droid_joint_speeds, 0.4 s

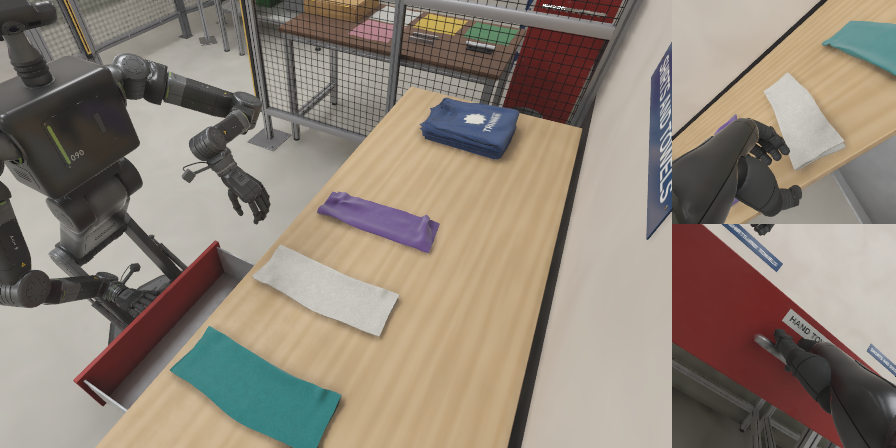R joints 12 21 -112 65 -71 -100 140, 233 -130 639, 78 1 -62, 62 1 78, 0, tips 65 95 80, 23 79 105, 5 84 111, -13 78 106, -35 100 105. L joints 55 39 -63 121 34 -92 66, 448 128 962, 0 -1 -100, -100 1 0, 42, tips 15 -18 124, 21 -75 125, 4 -76 125, -12 -76 122, -28 -78 109. Torso joints 347. Base. Camera 1052 -459 1761, -34 61 -72, 88 48 0

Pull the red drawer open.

[-0.05, 0.01, 0.01, 0.01, -0.04, -0.03, -0.01, 1.00, 0.000, 0.000, 0.000, 0.000, 0.000, 0.000, 0.000, 0.000, 0.000, 0.000, 0.000, 0.000, 0.000, 0.000, 0.000, 0.00, 0.00, 0.00, 0.00, 0.00, 0.00, 0.00, 0.56, 0.000, 0.000, 0.000, 0.000, 0.000, 0.000, 0.000, 0.000, 0.000, 0.000, 0.000, 0.000, 0.000, 0.000, 0.000, -0.001, 0.000, 0.000, 0.000]
